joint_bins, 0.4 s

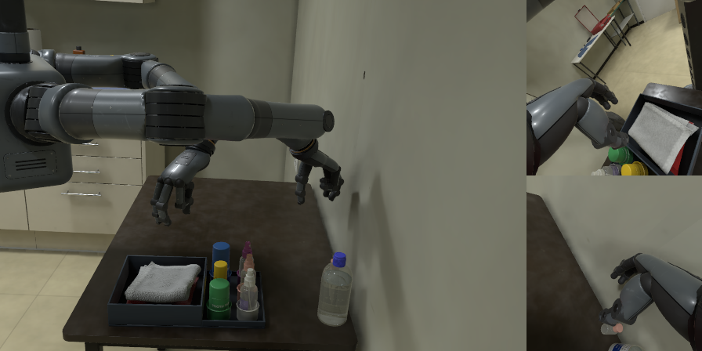R joints 76 84 -81 87 -94 45 -155, 642 -325 965, 1 1 -100, 100 -1 1, 65, tips 17 6 123, 27 88 125, 6 88 125, -13 41 66. L joints 97 3 -74 81 127 -64 -63, 295 -291 970, -4 -7 -100, 86 50 -7, 60, tips 17 -8 123, 27 -85 125, 6 -85 124, -13 -40 67. Torso joints 624. Base. Camera -63 -1188 1420, 50 79 -35, 85 -52 6

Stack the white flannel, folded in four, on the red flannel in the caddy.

done
